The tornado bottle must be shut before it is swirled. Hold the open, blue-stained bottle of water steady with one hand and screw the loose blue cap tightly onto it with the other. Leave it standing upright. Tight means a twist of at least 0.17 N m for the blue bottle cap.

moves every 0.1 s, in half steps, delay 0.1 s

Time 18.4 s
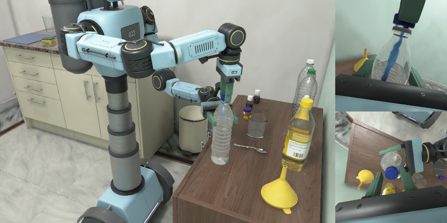C528 R548608477500600500474500597042e477565458 L549628470519500402402500481069e492633582

R500500500502398499500
R501500502502398499500
R501502502500396500500
R500502500500396500500
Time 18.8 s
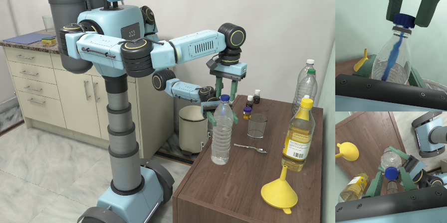C528 R548608477500600500414500551042e477564458 L549628470519500402402500481069e492633582

R500500500502396499500
R500500500502396499500
R500500500502396499500
R500500500502398499500
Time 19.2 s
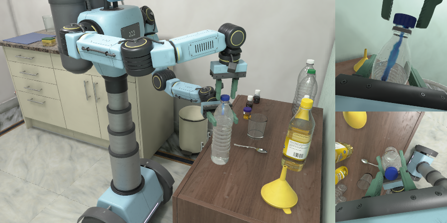C528 R548608477500600500403500475042e477564458 L549628470519500402402500481069e492633582

R500500500502400499500
R500500500500408500495
R500500500500430500500
R501500502500456500500
